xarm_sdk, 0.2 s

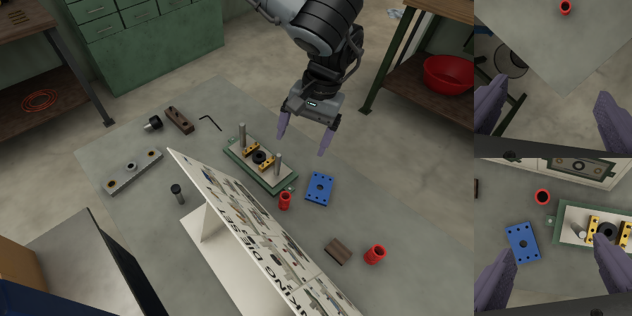R 259 -308 194, 13 -12 -98, -42 -91 5, 84. L 452 -9 308, 9 -13 -99, -97 20 -11, 94. Base. Camera 643 -398 627, -60 -9 -79, -8 100 -5
right.set_servo_cartesian([259.4, -307.8, 194.4, 176.9, -9.8, -24.4])
right.set_gripper_position(758)
left.set_servo_cartesian([452.3, -8.9, 307.9, -173.6, -6.5, -102.2])
left.set_gripper_position(850)
base.move(0.0, 0.0, 0.0)

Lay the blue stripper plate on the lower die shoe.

right.set_servo_cartesian([262.2, -267.6, 159.6, 177.9, -5.3, -22.5])
left.set_servo_cartesian([452.2, -9.0, 307.8, -173.6, -6.5, -102.3])
